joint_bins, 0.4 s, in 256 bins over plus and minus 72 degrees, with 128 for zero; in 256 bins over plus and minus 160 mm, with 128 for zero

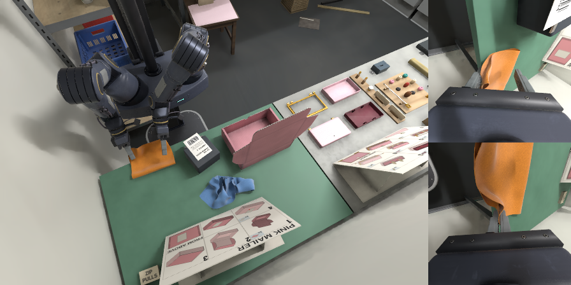R joints -12 56 -37 151 -15 -61 -85, 330 -246 850, 58 -2 -81, 81 1 58, 3. L joints -30 67 19 124 43 -55 70, 364 -105 859, 59 -30 -75, 79 0 62, 68. Torso joints 563. Base. Camera 855 -50 1754, -42 17 -89, 42 91 -3

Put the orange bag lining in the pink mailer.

128 128 128 128 128 128 128 8 127 130 128 129 127 125 130 110 128 128 128 128
